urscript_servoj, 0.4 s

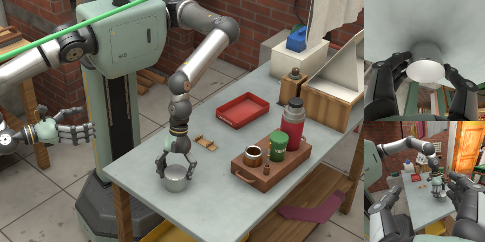R joints -22 73 36 101 -59 71 136, 431 -356 285, 16 99 0, 99 -16 -1, 100, tips 0 -59 145, 23 58 147, 0 58 147, -23 57 146. L joints 102 -1 -109 79 -59 8 32, 574 -119 51, 16 -21 -96, 78 63 0, 73, tips 0 49 145, 23 -35 147, 0 -42 147, -23 -38 147. Torso joints 624. Base. Camera 1588 -788 1171, -66 45 -60, 57 82 0
servoj([-0.3776, 1.2753, 0.6229, 1.7607, -1.0298, 1.2451, 2.3666]) # right
rq_move(54) # right
set_thumb([0.000, -0.059, 0.145]) # right
set_index([0.023, 0.058, 0.147]) # right
set_middle([0.000, 0.058, 0.147]) # right
set_ring([-0.023, 0.057, 0.146]) # right
servoj([1.7830, -0.0122, -1.9104, 1.3805, -1.0319, 0.1362, 0.5590]) # left
rq_move(107) # left
set_thumb([0.000, 0.049, 0.145]) # left
set_index([0.023, -0.035, 0.147]) # left
set_middle([0.000, -0.042, 0.147]) # left
set_ring([-0.023, -0.038, 0.147]) # left
set_torso([0.624])
set_base([0.000, 0.000, 0.0000])

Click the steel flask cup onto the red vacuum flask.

rq_move(52) # right
set_thumb([0.000, -0.060, 0.145]) # right
set_index([0.023, 0.058, 0.146]) # right
set_middle([0.000, 0.058, 0.146]) # right
servoj([1.7863, -0.0081, -1.9083, 1.3853, -1.0340, 0.1373, 0.5594]) # left
rq_move(143) # left
set_thumb([0.000, 0.018, 0.140]) # left
set_index([0.023, -0.019, 0.144]) # left
set_middle([0.000, -0.026, 0.145]) # left
set_ring([-0.023, -0.022, 0.144]) # left
set_base([0.000, 0.000, 0.0002])
